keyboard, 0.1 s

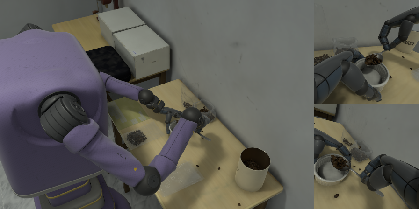R 140 936 882, -7 100 7, 64 -1 77, 0, tips 18 37 103, 26 43 104, 7 43 104. L 67 991 945, 26 68 -68, -94 0 -35, 82, tips 17 9 104, 26 -88 107, 7 -88 107. Camera 1020, -2 67 75, 100 3 0

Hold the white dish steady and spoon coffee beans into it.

R> a1 w1 k3 l3 L> x15
